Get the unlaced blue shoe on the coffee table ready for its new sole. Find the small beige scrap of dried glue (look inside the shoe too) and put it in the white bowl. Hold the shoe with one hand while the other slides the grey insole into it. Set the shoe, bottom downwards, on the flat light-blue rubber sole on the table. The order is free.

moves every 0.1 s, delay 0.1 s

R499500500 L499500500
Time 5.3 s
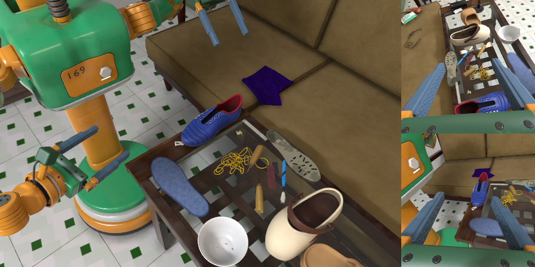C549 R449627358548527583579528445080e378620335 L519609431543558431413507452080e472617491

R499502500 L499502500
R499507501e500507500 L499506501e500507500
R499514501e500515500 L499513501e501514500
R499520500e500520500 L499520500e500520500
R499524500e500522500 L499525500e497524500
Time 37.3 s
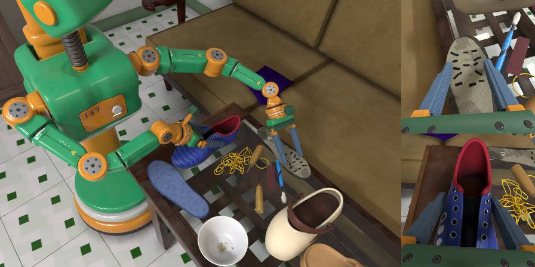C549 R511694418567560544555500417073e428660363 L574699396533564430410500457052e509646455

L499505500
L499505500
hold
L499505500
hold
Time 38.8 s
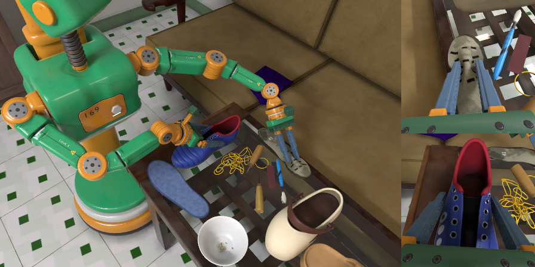C549 R511694418567560544555500417073e428660363 L575700396533563430410500457017e509648453

L498505500502500500492
L499505500502500501492
L499505500501501501495
hold
hold
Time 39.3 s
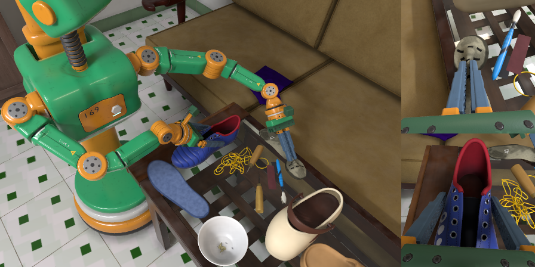C549 R511694418567560544555500417073e428660363 L574700396533563430410500457006e509648454

hold
hold
L498496502
L496487505
L495475508501500500490
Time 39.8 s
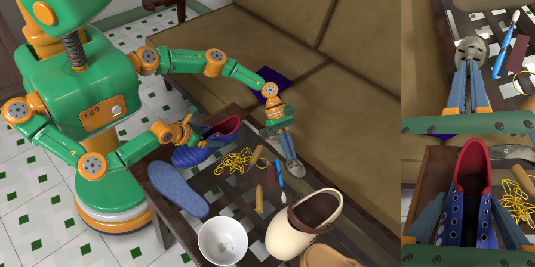C549 R511694418567560544555500417073e428660363 L574699396533564431410500457005e509647455

L492468510501502500500
L487467512503506500500
L483470512505510499500
L480477512508514498500
L478485511509516498500
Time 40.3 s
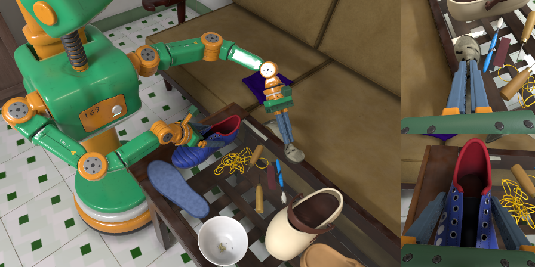C549 R511694418567560544555500417073e428660363 L568683403528568432406504466005e506638465

L478491509509517498500
L479494509510517498500
L479494509510517498500
L479494509510517498500
L479495509510517498500
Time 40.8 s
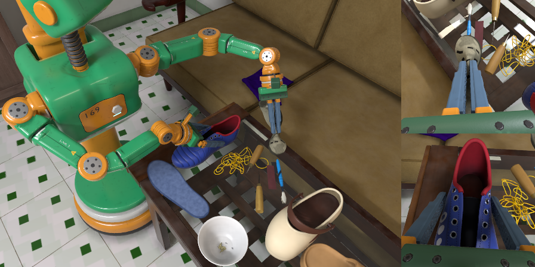C549 R511694418567560544555500417073e428660363 L556678409511580441401513499005e505635468

L479495509510517498500
L479495509510517498500
L479494510510517498500
L479495510510517498500
L480495510510517498500
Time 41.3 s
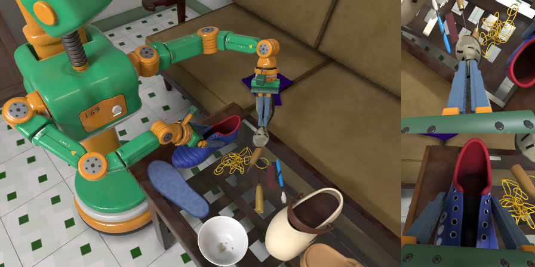C549 R511694418567560544555500417073e428660363 L547676413501589454405516528005e505634468

L480494510510517498500
L480494510509517498500
L480494510510517499500
L480494511510517499500
L481494511510517498500
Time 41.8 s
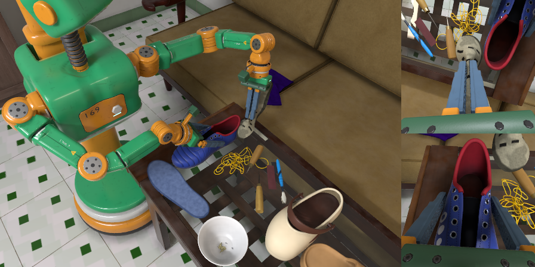C549 R511694418567560544555500417073e428660363 L537673419495596471418512556005e505633468

L481494511510517498500
L481494510510517499500
L482494510510516499500
L486496508508512499500
L490497505505509500500
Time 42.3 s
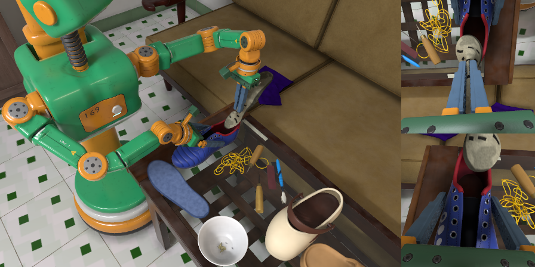C549 R511694418567560544555500417073e428660363 L528669425494599490438504578005e505633467

L492497503504507500500e500498499
L493498503503505500500e499497500
Le499499500
hold
L499499500500501500500
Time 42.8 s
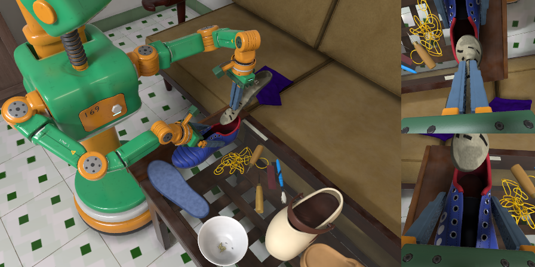C549 R511694418567560544555500417073e428659363 L525669426494600496445500583005e505632467

hold
hold
hold
L499507498499499499500
L499515495498498498500
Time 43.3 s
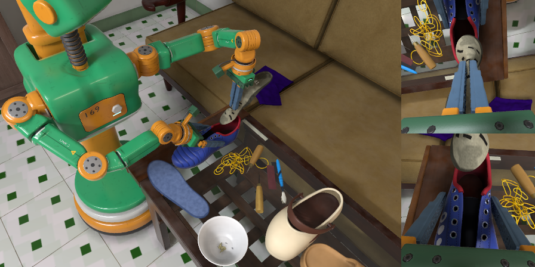C549 R511694418567560544555500417073e428659363 L525669426494600496445500584005e505632467

L498518495498498499500
L496517496
L494516496498500500500
L493516496498500501500
L491516495498500503500
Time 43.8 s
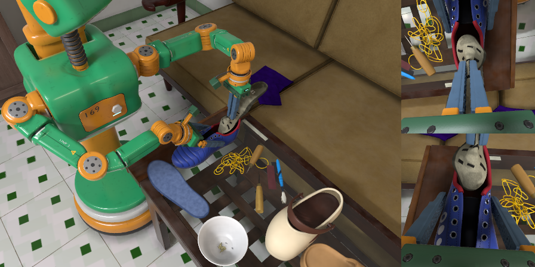C549 R511694418567560544555500417073e428659363 L523679423495600492443503582005e503633471

L490515494497500504500
L491513495496500505500
L492512495496500506500
L493511496496500507500
L494511497496499507500
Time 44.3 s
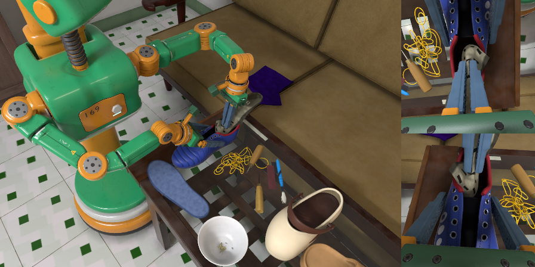C549 R511694418567560544555500417073e428659363 L519686421486598487443503582005e502633472

L495513498496499508500
L495515497496499508500
L494515496495499509500
L493514496495500510500
L492513495494500510500
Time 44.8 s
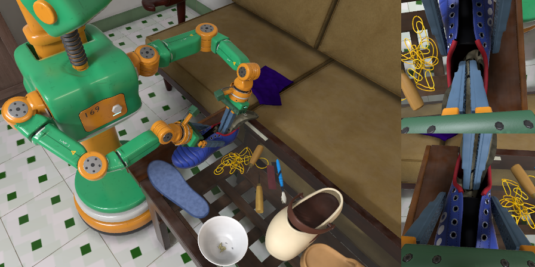C549 R511694418567560544555500417073e428659363 L516694419470593479441500581005e502634472

L491511495495499508500
L494506497497499504500
hold
hold
L503498503501501497500
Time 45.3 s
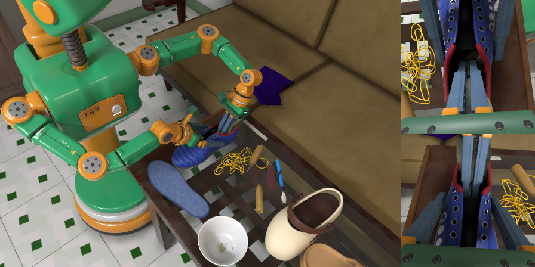C549 R511694418567560544555500417073e428659363 L514697417462588473441499581005e503635470

L507496505503501494500
L509494506504501491500
L510493507504502490500
R499502499 L510491507505501490500
L509491506506500491500
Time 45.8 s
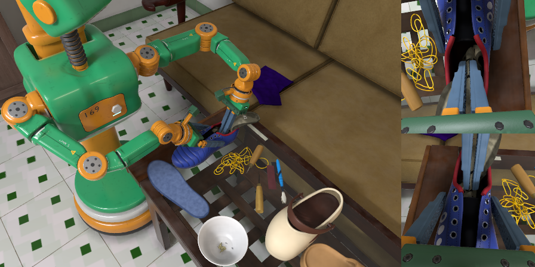C549 R511694418567560544555500417073e428659363 L518694420474594479442502582005e502634472

L508491505506501491500
L507492504505501493500
L504495502503500496500
hold
L499499500
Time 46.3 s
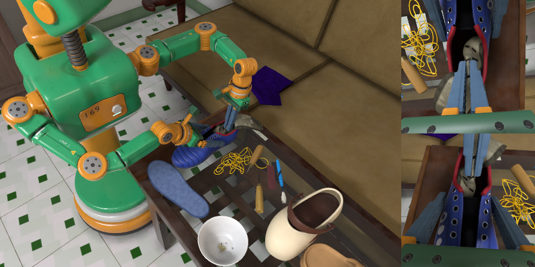C549 R511694418567560544555500417073e428659363 L522690422486598487442503582005e502633472

hold
hold
hold
hold
hold
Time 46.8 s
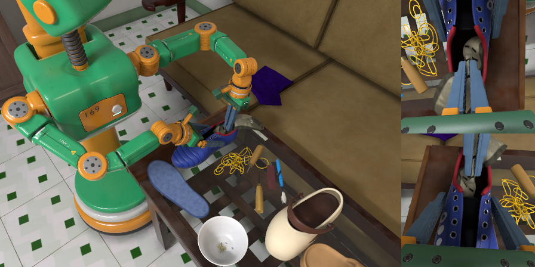C549 R511694418567560544555500417073e428659363 L522690422486598487443503582005e502633472

hold
hold
L501492501501501498500
L502484502502501496500
L503479503503500495500
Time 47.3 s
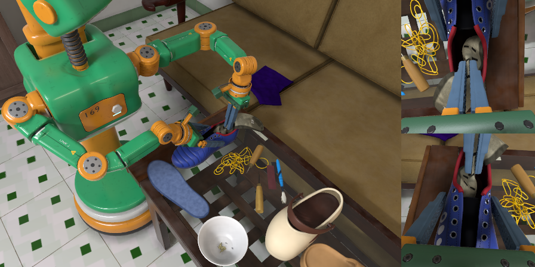C549 R511694418567560544555500417073e428659363 L522688422488598487443503582005e502633472

L504478504504500495500
L505477504503500496500
L506477505502500497500
L506479504502501498500
L505483503
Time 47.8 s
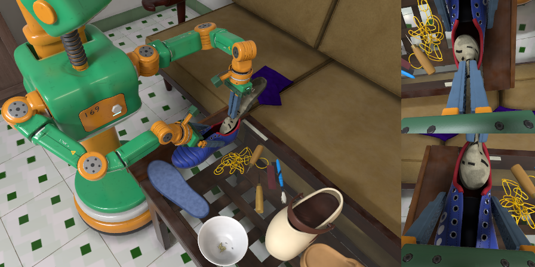C549 R511694418567560544555500417073e428659363 L525675425495600492443504582005e503632470

L502490502501500499500
hold
hold
hold
hold
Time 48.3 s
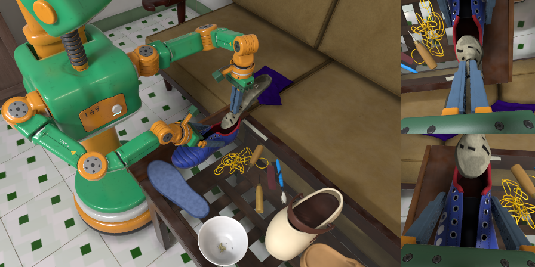C549 R511694418567560544555500417073e428659363 L526672425496600493443504582005e504632469

hold
hold
hold
hold
hold
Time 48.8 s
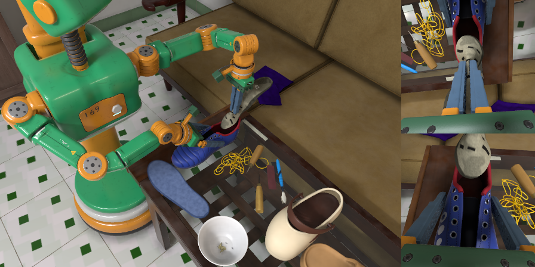C549 R511694418567560544555500417073e428659363 L526672425496600493443504582005e504632469

hold
hold
hold
hold
hold
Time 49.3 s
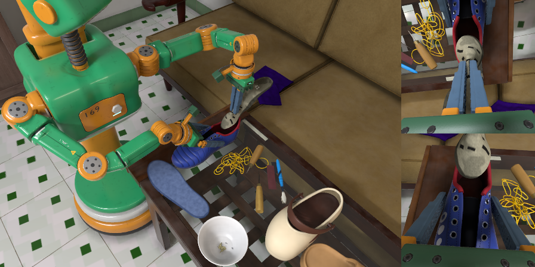C549 R511694418567560544555500417073e428659363 L526672425496600493443504582005e504632469

hold
hold
L499502499497504498500
L499505498494507496500
L498508497492510494500
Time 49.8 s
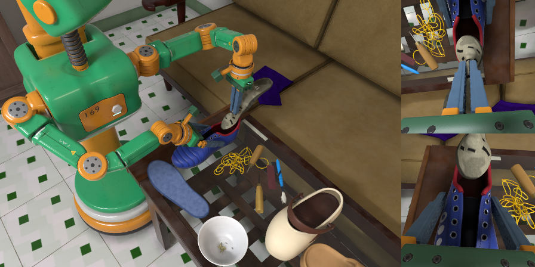C549 R511694418567560544555500417073e428659363 L526673425498600490446507584005e503632470

L497509496491511494500
L495510496492510495500
L494510496494507497500
L494510497495505499500
L494510498496503500500
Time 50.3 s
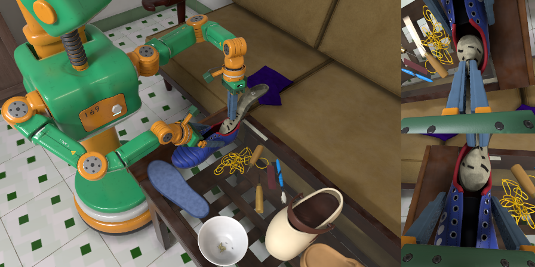C549 R511694418567560544555500417073e428659363 L524678423504597477461522590005e497630479

L495509499498501501500
L496508499499500502500
L496509499499499504500
L496509499500497505500
L496508498502495507500
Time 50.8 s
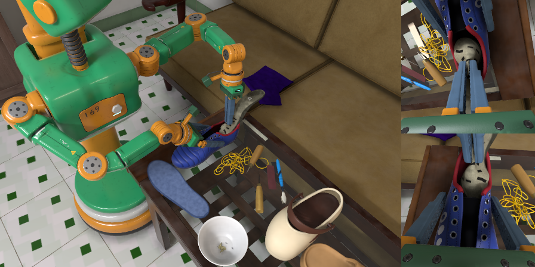C549 R511694418567560544555500417073e428659363 L522684422499597474461524589005e495630480

L495508497504493510500
L495508497505492510500
L496506498504493508500
L497503499502496504500
hold
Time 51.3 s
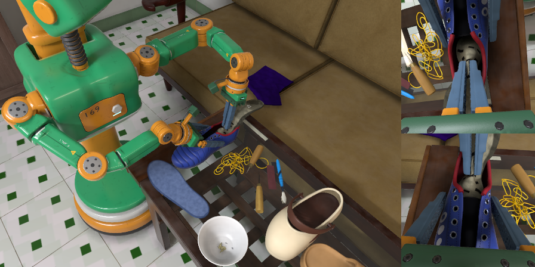C549 R511694418567560544555500417073e428659363 L520688421486597480448511585005e499632476

hold
L500500500
hold
hold
hold
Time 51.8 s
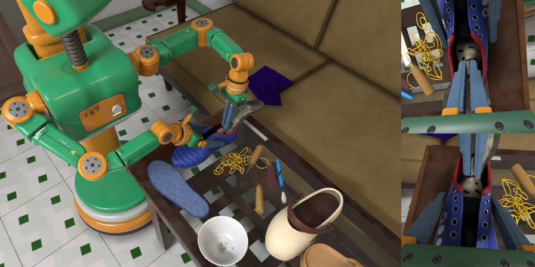C549 R511694418567560544555500417073e428659363 L520688421487597480448511584005e499632475

hold
hold
hold
hold
hold
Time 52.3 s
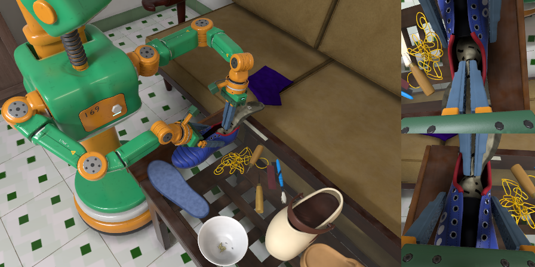C549 R511694418567560544555500417073e428659363 L520688421487597479448511584005e499632475

hold
hold
hold
hold
hold
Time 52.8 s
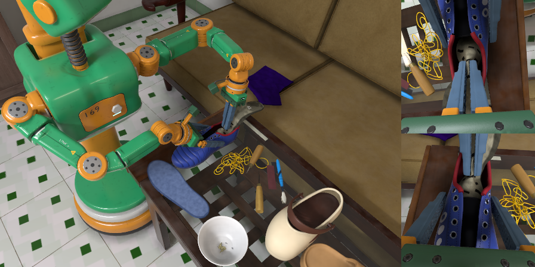C549 R511694418567560544555500417073e428659363 L520688421487597479448511584005e499632475

hold
hold
hold
hold
hold
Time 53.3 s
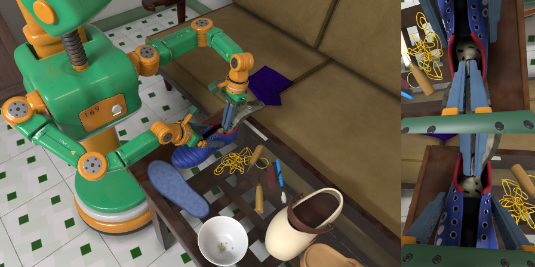C549 R511694418567560544555500417073e428659363 L520688421487597479448511584005e499632475

hold
hold
hold
hold
hold
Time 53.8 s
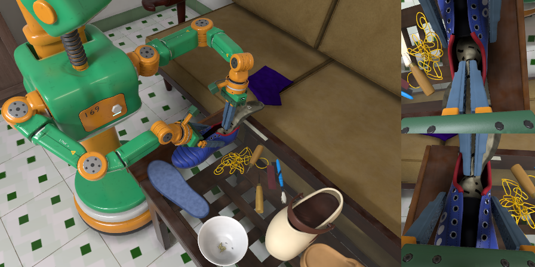C549 R511694418567560544555500417073e428659363 L520688421487597479448511584005e499632475

hold
hold
hold
L498504499500497504500
L495509497500495508500
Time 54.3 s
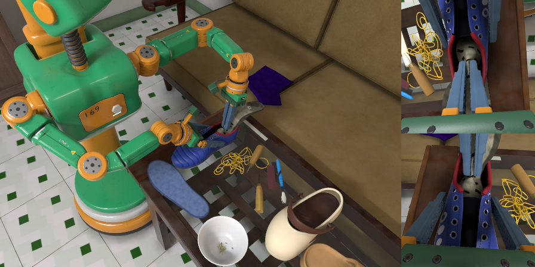C549 R511694418567560544555500417073e428659363 L520688421485597479446509584005e500632475

L493512496500493509500
L493513496499493509500
L493512495498495510500
L491511495497497510500
L491510494496498509500
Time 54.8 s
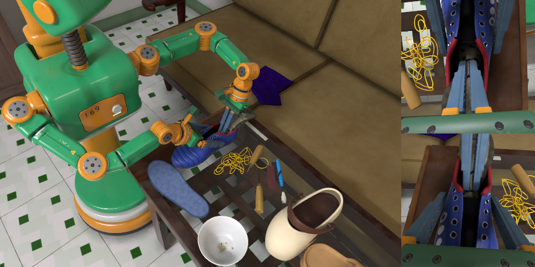C549 R511694418567560544555500417073e428659363 L516695418469592475437501578005e502634472

L492509495497498508500
L496505497498499505500
hold
hold
L499500500500500500516
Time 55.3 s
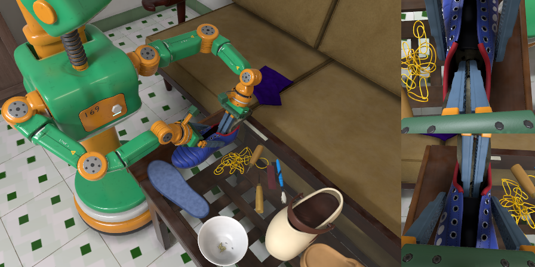C549 R511694418567560544555500417073e428659363 L514697417462588471436498577005e503635471

hold
hold
hold
L499500501501500499500
L500498501503500496500
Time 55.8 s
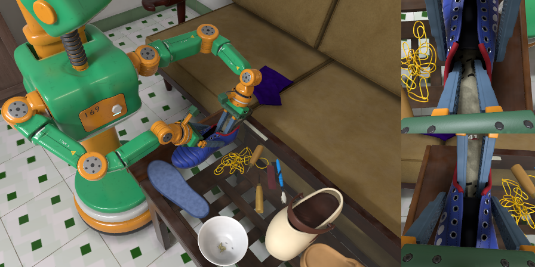C549 R511694418567560544556500417073e428659363 L514697417462588471437498577021e503635471

L501494502505501493500
L502490503507501490500
L503487503508502488500
L504485503506502488500
L505483503504502490500
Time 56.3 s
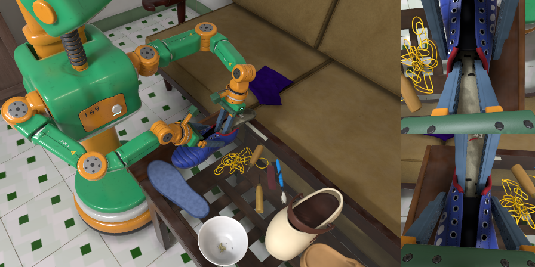C549 R511694418567560544556500417073e428659363 L515693418477596482438500579021e502634472

L504483503503502492500
L502485502502501494535
L501491501501501497500
hold
hold
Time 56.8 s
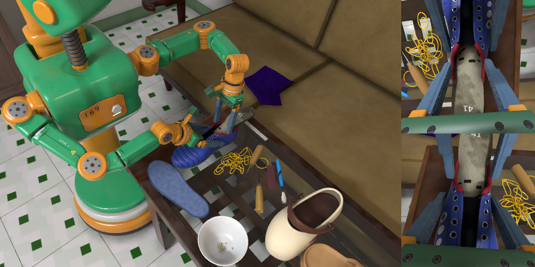C549 R511694418567560544556500417073e428659363 L517685419489598486440504580056e502632473

L499499500
L501494501499501503500
L505489503498502506500
L508483505496503508500
L510478506496504509500
